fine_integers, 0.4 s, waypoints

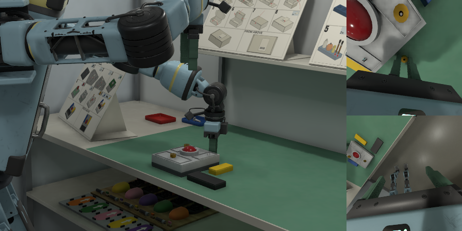R 445 -168 1172, 0 0 -100, 0 -100 0, 110. L 610 252 799, 1 1 -100, 39 92 1, 18. Base. Camera 214 -1504 1362, 14 96 -23, 99 -14 2
44511,-16766,117225,-31405,-3,-40,11000,61006,25161,79927,6195,30767,184,1756,0,0,0

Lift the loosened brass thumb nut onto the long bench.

44525,-16767,117194,-31403,-2,-31,11000,60960,25079,79826,6325,30762,67,3255,10,-8,-2
